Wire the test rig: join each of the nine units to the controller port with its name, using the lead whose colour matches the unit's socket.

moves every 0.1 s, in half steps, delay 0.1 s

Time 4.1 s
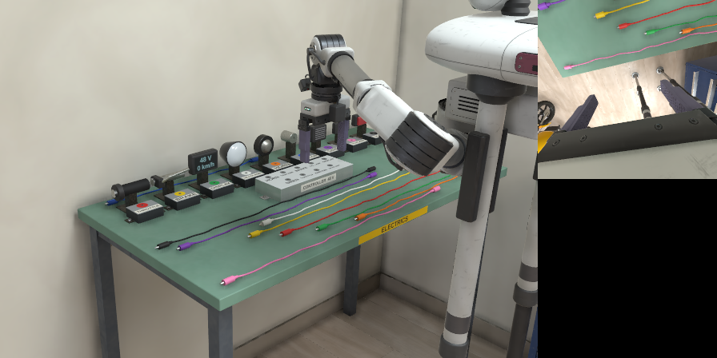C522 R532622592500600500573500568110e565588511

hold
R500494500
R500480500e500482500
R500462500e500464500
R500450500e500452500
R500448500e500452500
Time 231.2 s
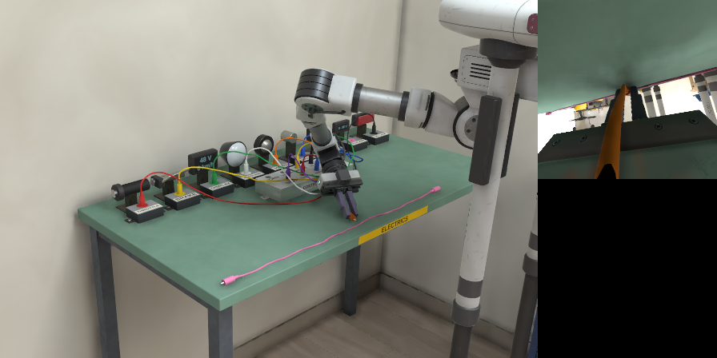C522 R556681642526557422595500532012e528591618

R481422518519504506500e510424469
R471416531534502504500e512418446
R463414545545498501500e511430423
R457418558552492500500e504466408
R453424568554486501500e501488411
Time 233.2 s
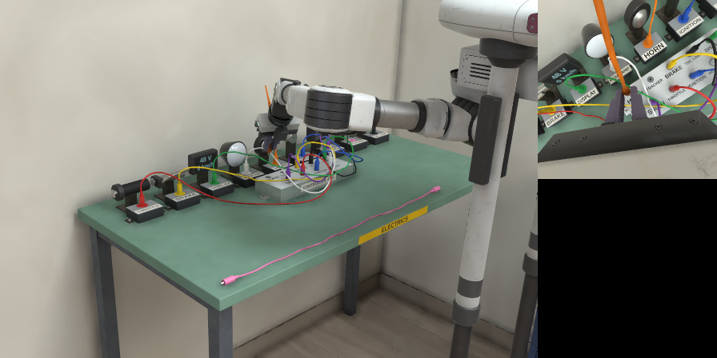C522 R500653690479582553594501535012e530591570

R501552501
R503528500e497508509
hold
R501502499
hold
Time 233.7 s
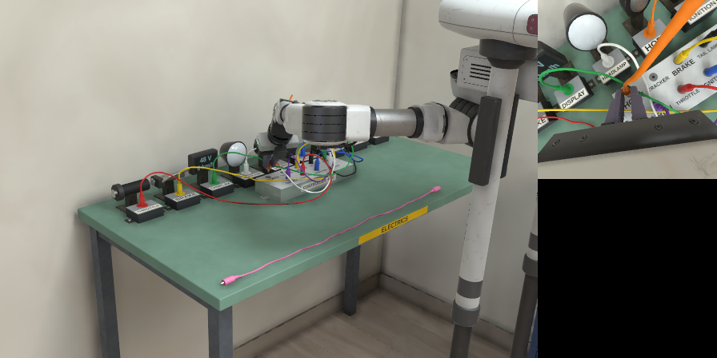C522 R501664691480582553594500535012e529597572

hold
hold
hold
hold
hold
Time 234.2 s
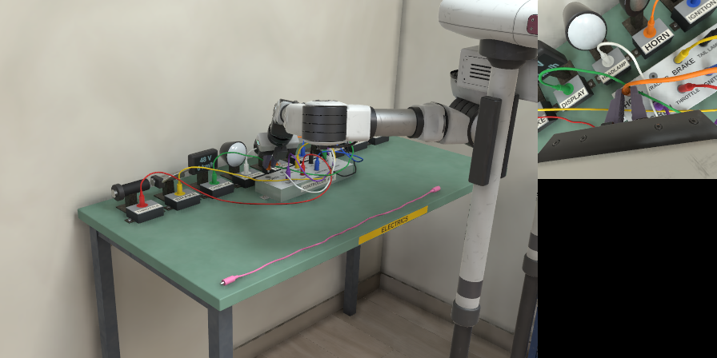C522 R501664690480582553594500535012e529597572

hold
hold
hold
hold
hold
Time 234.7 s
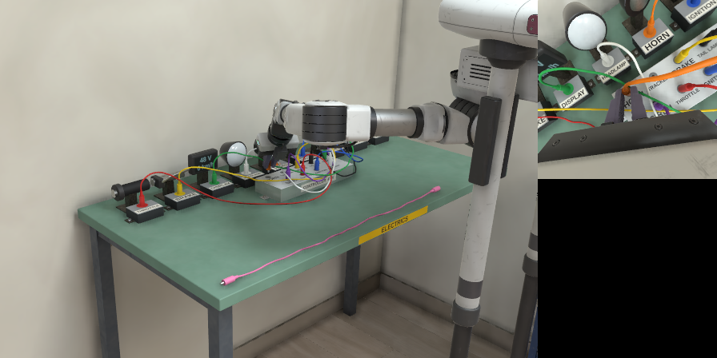C522 R501664690480582553594500535012e529597572

hold
R499508501
R499514504
R500518503
R500514500
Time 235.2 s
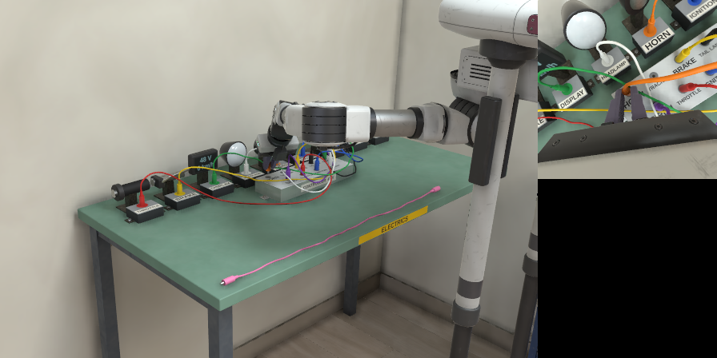C522 R500666691480582553594500535012e529598572

R500514500
R500514500
R500518500
R500522500
R500530500
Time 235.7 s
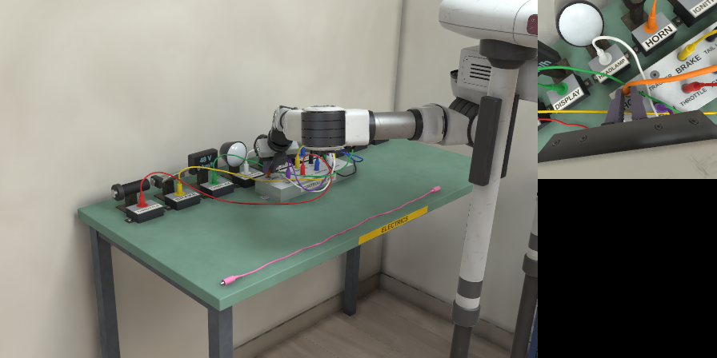C522 R500669691480582554594501535012e529600572

R500538500
R500534500
hold
hold
R500516500
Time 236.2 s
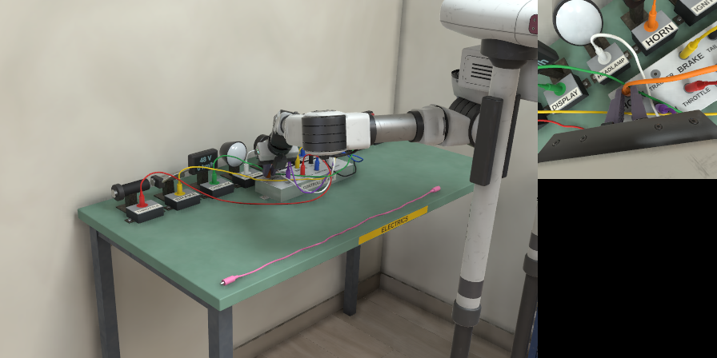C522 R500670691479581555594500535012e529603572

R500502500494500497514
R500500500e499484504
hold
hold
hold
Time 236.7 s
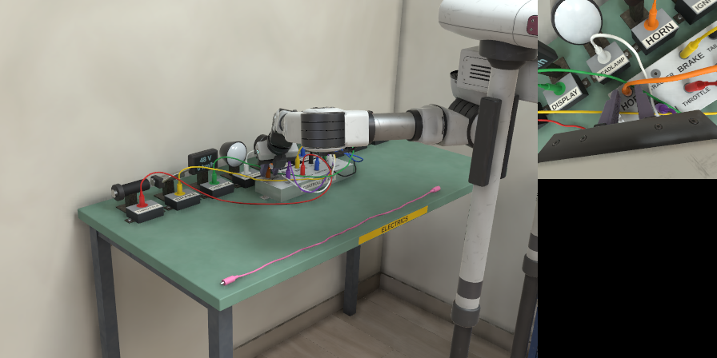C522 R500670691480582553594500535026e529601573

R500500500
R501496499
R505478491
R508458483
R509436470491500497500
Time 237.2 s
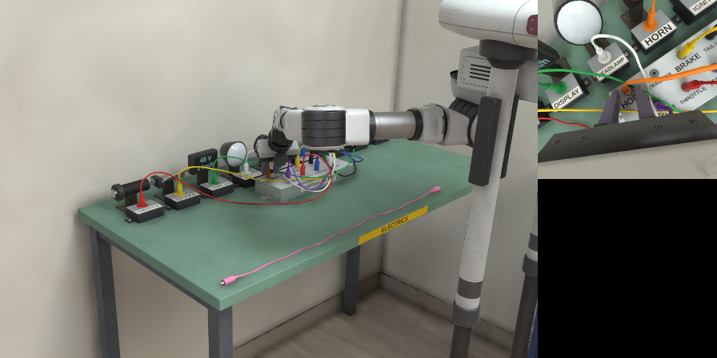C522 R501668690480582553594500535026e529600572

R513422460481500494500e511426491
R515408451466500487500
R518398443454500482500
R513392439445500479500
R509394432444502481500e506436544
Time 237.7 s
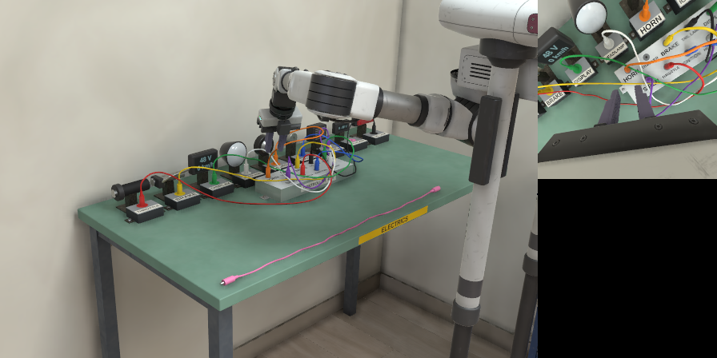C522 R504649680486593535594501535026e532582571

R498414414449506491500e505468518
R489444391455514502500e508488486
R480486380465530511500e517496453
R479520382472548515500e524500433
R476542385477558516500e530506421
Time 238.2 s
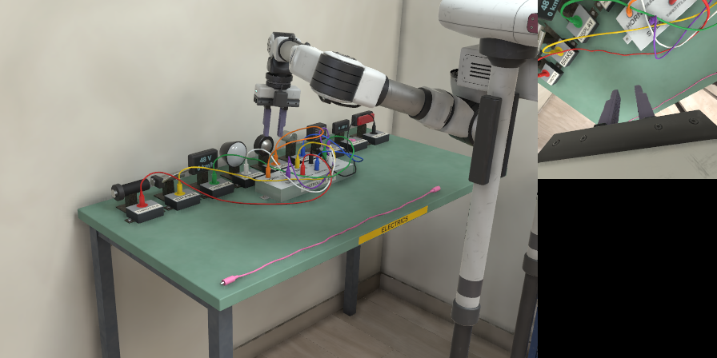C522 R503632654489599495597512519026e534573572

R478548389476562514500e531510422
R478550392475562512500e534512425
R478552392472560512500e538506429
R479552390469554515500e542500438
R479552388465550517500e542502440
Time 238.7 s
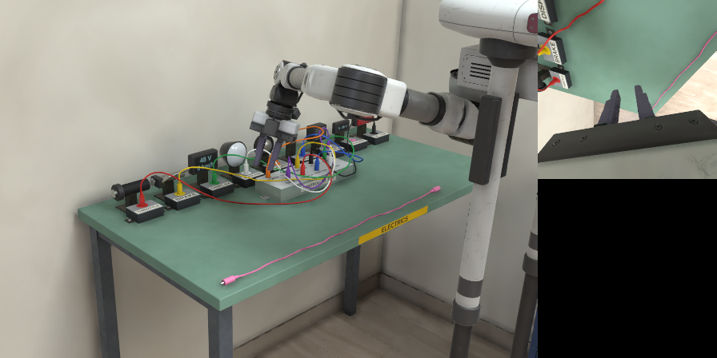C522 R497644626471594484591521464026e543575552

R480552386461544518500e536524444
R479552388457536523500e532520451
R480552389451530526500
R480548389449524526500
R483548389448514523500
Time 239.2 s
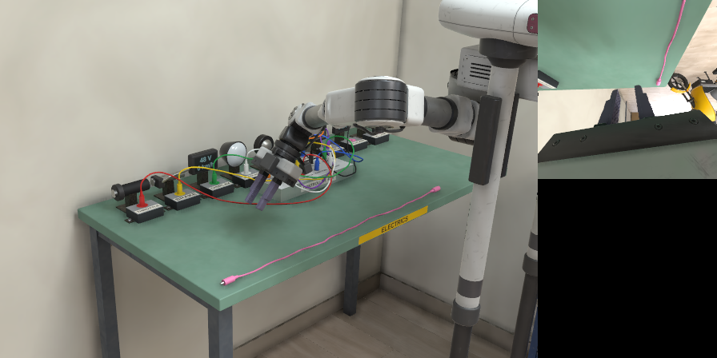C522 R492656600449579467571517431026e552578540

R485550393453504519500
R487548403466496510500
R490542417480490504500
R493532437
R496524458497496500500e512522481
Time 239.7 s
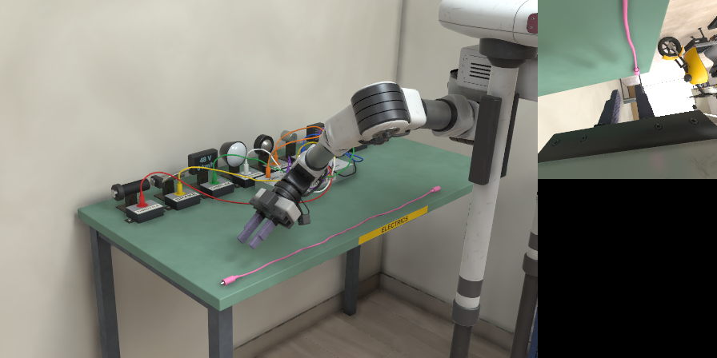C522 R488669572440557444568500426026e552581538

R496512477e512520481
Re504510493
hold
hold
hold
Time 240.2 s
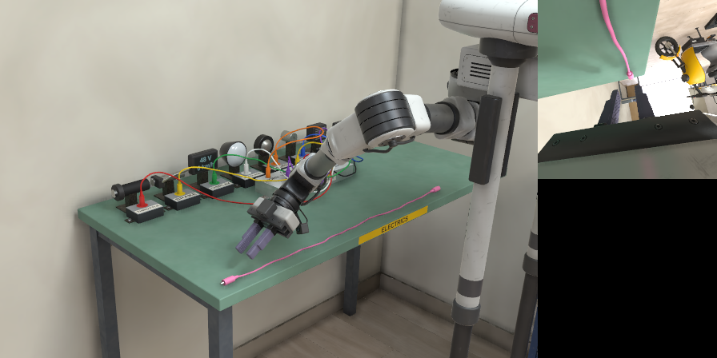C522 R487671568440557444568499427026e553584536

R500500500
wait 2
R491510489
R482518475
R475526463
R473530461
R475532466
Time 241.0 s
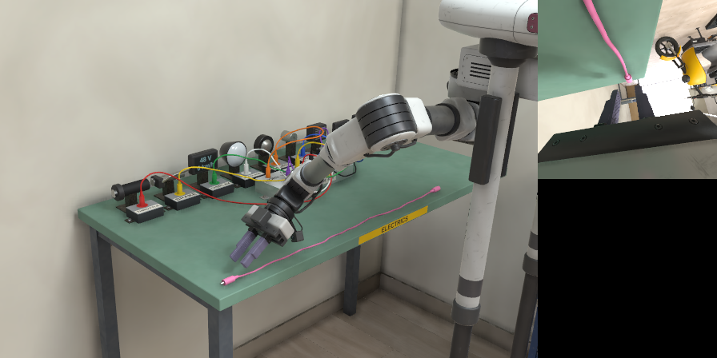C522 R484674564440557444568500427026e554586534

R479532472
R487528482501500501500
R493522490
R496512496
hold
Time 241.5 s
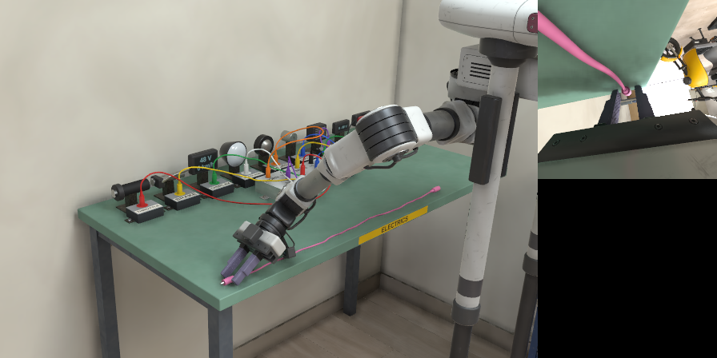C522 R479682558440557444568500427026e554591533

hold
R500504500500500500473
hold
hold
hold
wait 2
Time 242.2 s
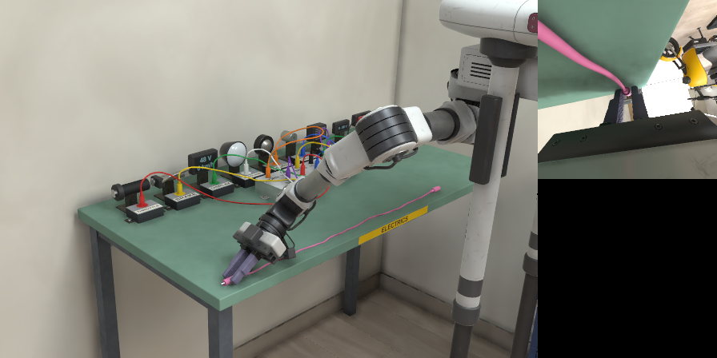C522 R480682557440556443569500427013e554591533

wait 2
R497482503
R499458507
R501432520503506503500
R504420539504512504500e528458485
R509414566513516504500e535466480
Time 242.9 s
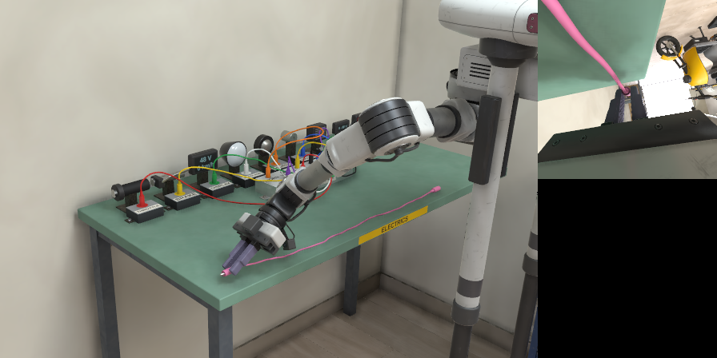C522 R479674559439557445568501426012e556586533

R512414587524518503500e536468482
R513420600535516500500
R512424604542512496500
R514432608548510493500
R514438611551506493500
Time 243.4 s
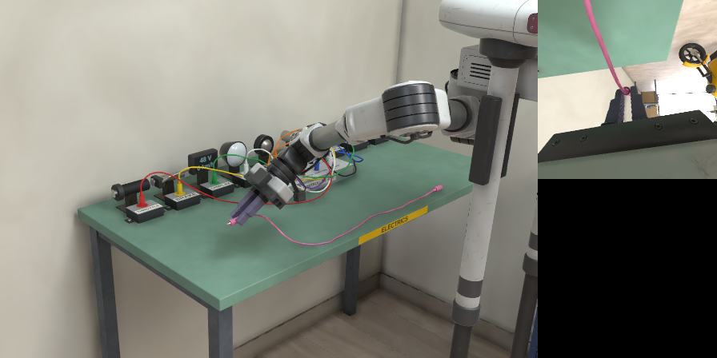C522 R483654581433566468557519420012e564577529

R514448614552504491500
R514456617553502487500
R517468620553500484500e476528508
R521478624552496480500e464534515
R526488625549494477500e455542521
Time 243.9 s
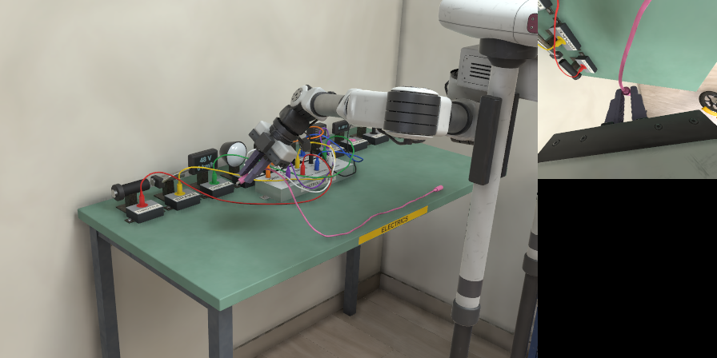C522 R487641610439580503559547434012e563580528

R529494625547494476500e451548529
R531496625544490473500e446542540
R533496626540488472500e442542547
R536498626539486470500e441542557
R537498625537484469500e445536559
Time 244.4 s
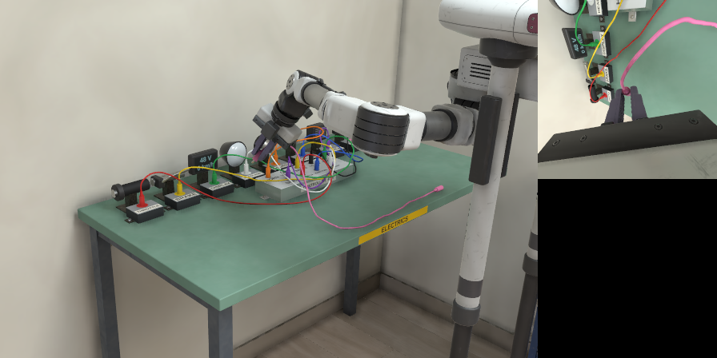C522 R494639639455584530573554458012e550590537

R538496623534482466500
R540494622530480465500
R538496620528478464500e450534577
R535500620527478462500e455532581
R534508619523478461500e458532586
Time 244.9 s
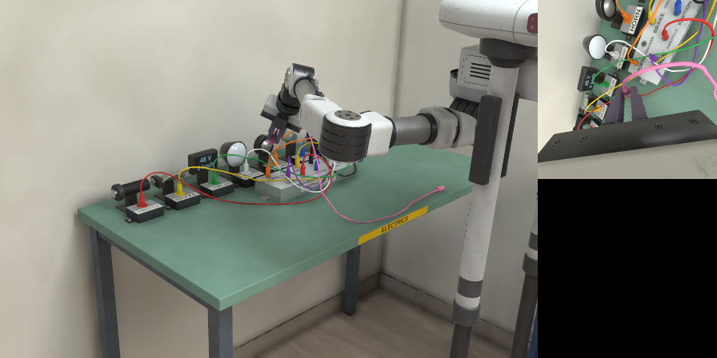C522 R503638670473583549591539485012e536599555

R531524616518480463500e464534589
R523558593510482466500e473544579
R514584565502484469500e484554561
R507594534499490477500e494552536
R503588517500494489500
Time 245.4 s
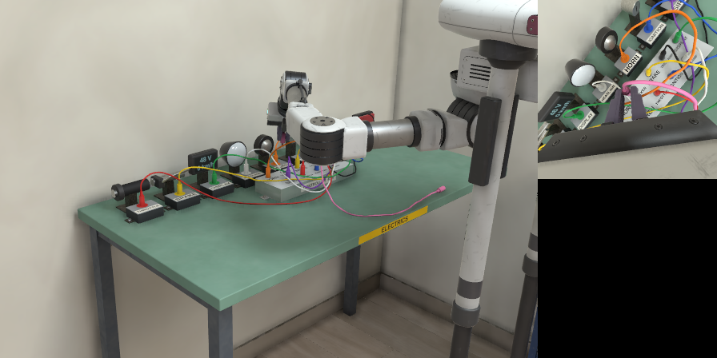C522 R511648699491582557600505508012e528609575

R500568506500498497500
R501548501
R500524500
R499510499
hold
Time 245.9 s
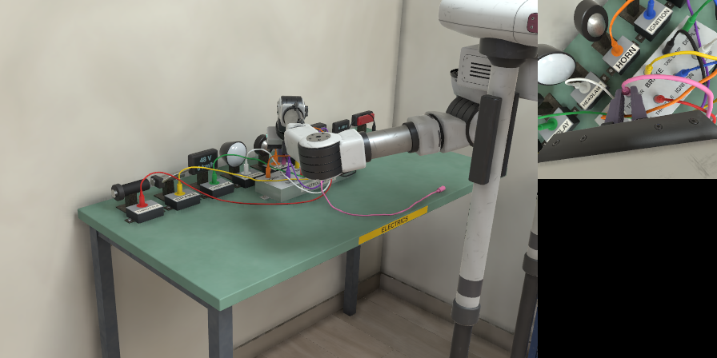C522 R512664701494582557600500510012e529618578

hold
hold
hold
hold
R500508500
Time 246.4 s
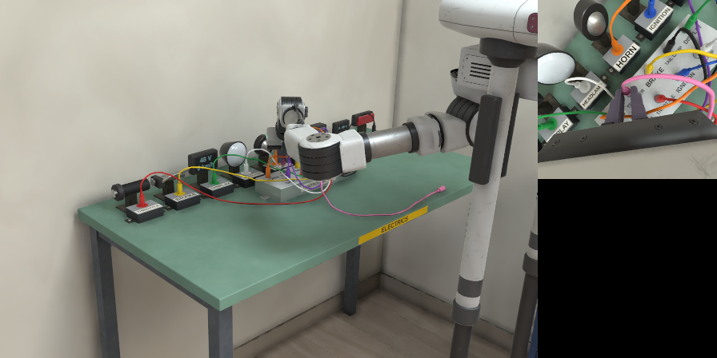C522 R511664701494582557600500510012e529618578

R500514500
R500518500
R500514500
R500514500
R500514500
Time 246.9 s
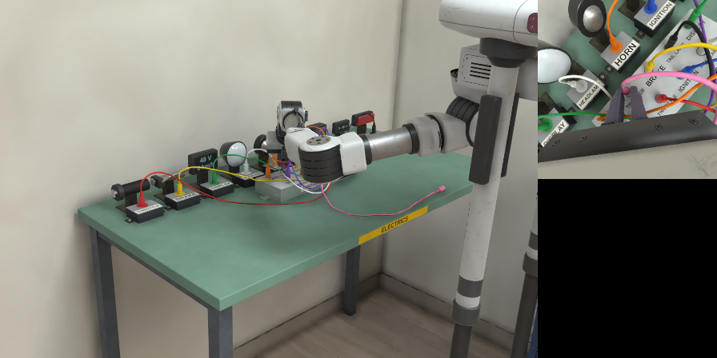C522 R511667701494582556600500510012e529619578

R500518500e500504503
R500522500e500504503
R500532500
R501538499
R500538500
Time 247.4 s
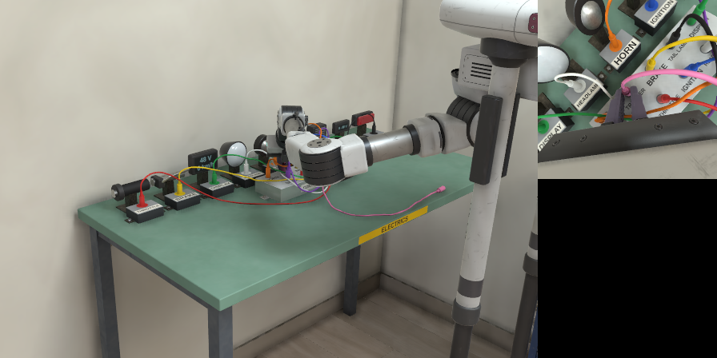C522 R511670701493581558599501510012e529621577

hold
hold
hold
hold
R501516499
R500504500493500499514
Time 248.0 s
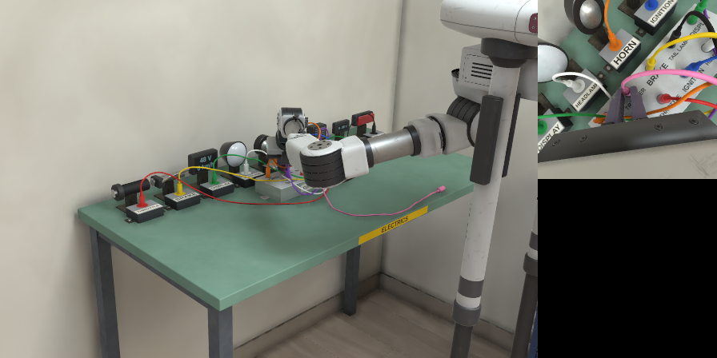C522 R511670701493581559600501510012e530622577

R500500500
R501500499496500499500
hold
R500500500
hold
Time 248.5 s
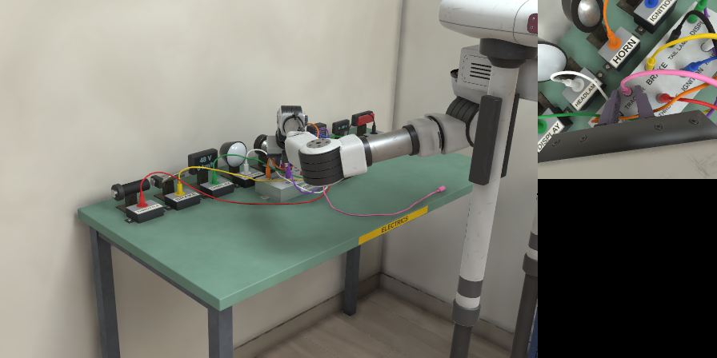C522 R511670701494582556600500510026e529621578

R499496499
R501478490
R502456480499500499500e499470480
R502434466490500499500e495444485
R504416457477500498500e491418495
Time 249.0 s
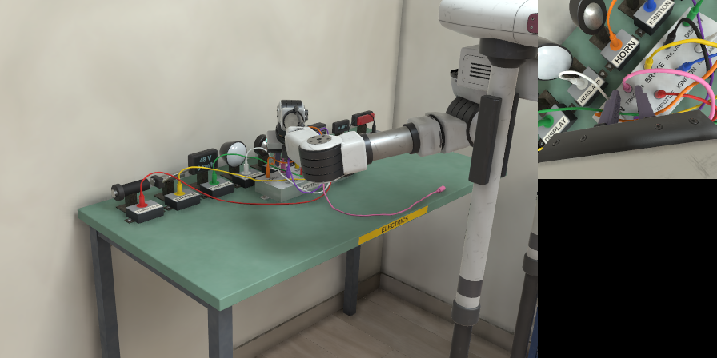C522 R512664698494583555599500510026e529618576

R509402449460500496500
R515392446447500495500
R529384454440502494500e495368567
R550388464442502495500e503378576
R583422481460504499500e508412554
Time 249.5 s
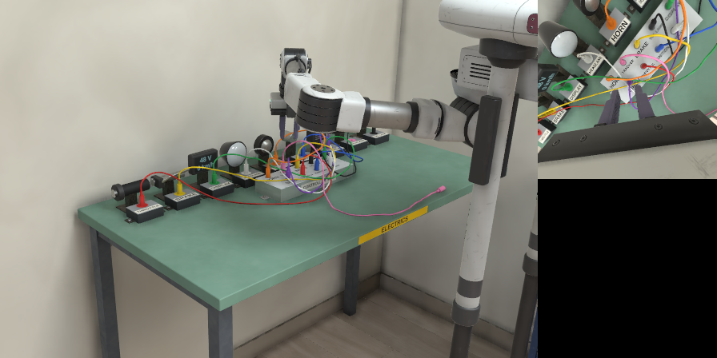C522 R516638686497598520600501510026e527592582

R612464495484504499500e506456522
R624500514511488485500e500504492
R620516532530466471500e495538476
R611522543535452456500e492562473
R605520546532448448500e492570476
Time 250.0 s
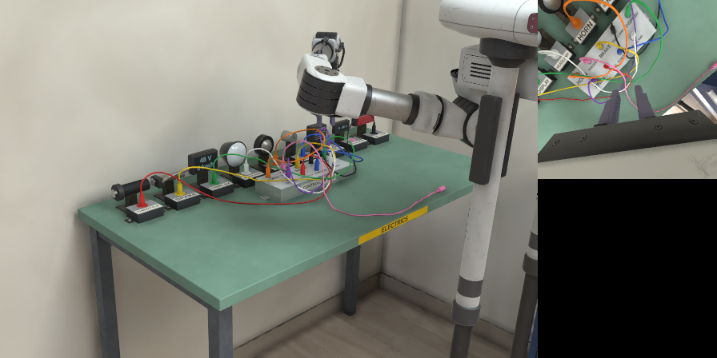C522 R543633688507598521597488522026e528584587

R601520542525448441500
R596522535516448439500
R591526522508446436500
R587530510500446435500e505568469
R582536497493448434500e509560461
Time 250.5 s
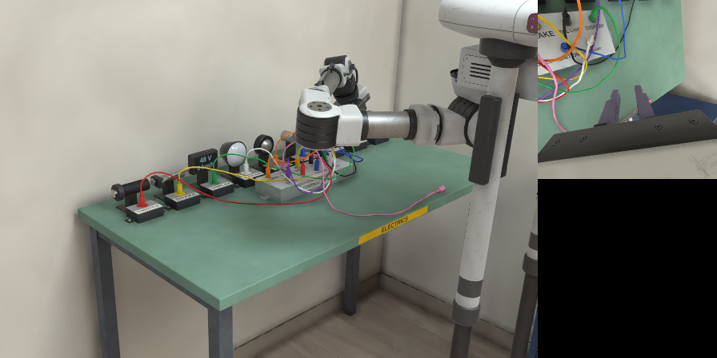C522 R568639696537581545560442555026e527602582

R577540487489450435500
R573544478482450437500
R571546471478450439500
R568548468474450440500
R568550468470452442500e517522461
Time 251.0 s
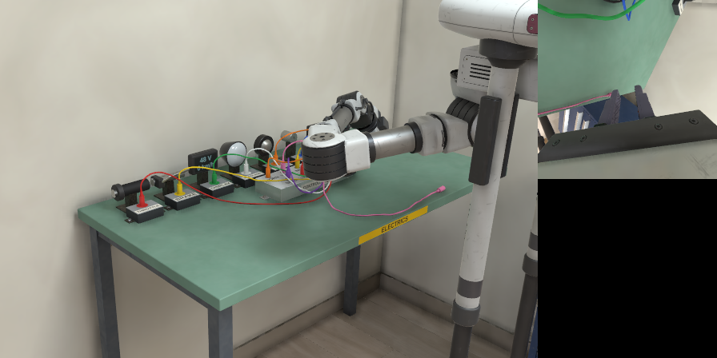C522 R587650691554563557493436577026e530616572

R565550471467452442500
R566550474465452443500
R570552478463456446500
R576552483463464449500
R579550489469478460500
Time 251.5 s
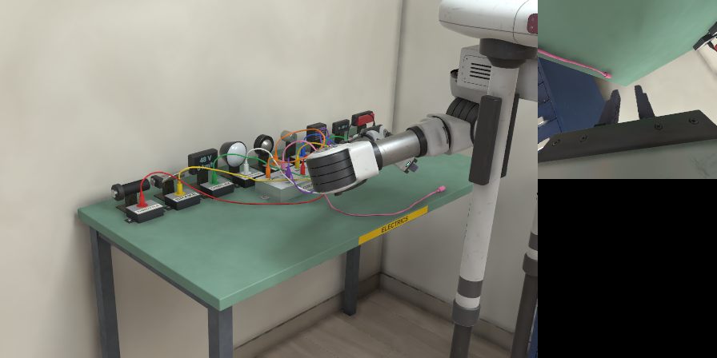C522 R604663684557553562439477576026e533620565

R576546492476490473500
R561538494487498485500
R544528497e513552515
R523514499e513536504
Re507516501
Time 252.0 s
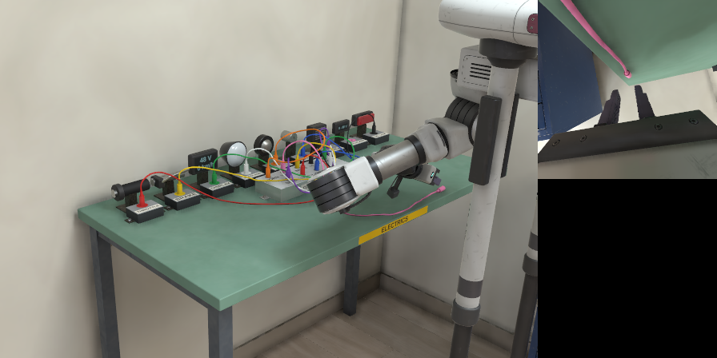C522 R619673683562551559431499573026e535634571

R500500500
hold
hold
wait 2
R509508511499498499500e517540505
R518518525499494499500e537582510
